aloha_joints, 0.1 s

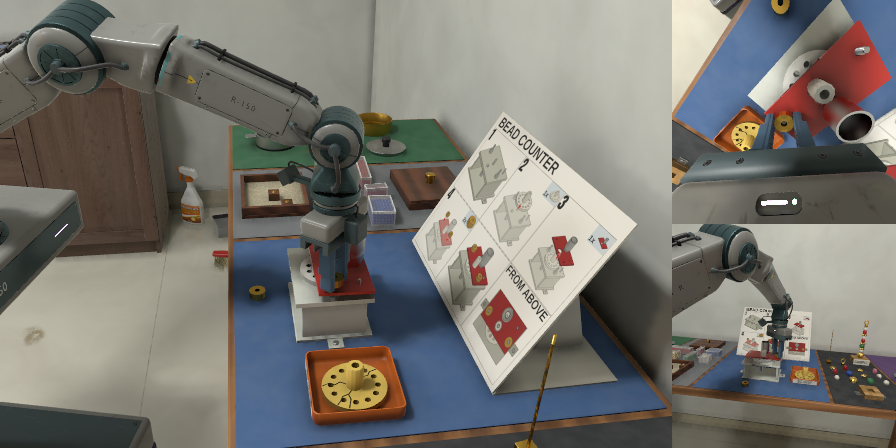R joints 14 53 17 62 -15 67 28, 716 -60 106, 0 0 -100, 42 91 0, 26. Torso joints 470. Camera 799 -837 636, -9 87 -49, 99 12 2
[0.241, 0.933, 0.302, 1.082, -0.260, 1.162, 0.482, 0.23, 0.470]

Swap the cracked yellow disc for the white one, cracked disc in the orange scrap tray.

[0.185, 0.924, 0.188, 1.077, -0.161, 1.153, 0.941, 0.14, 0.470]
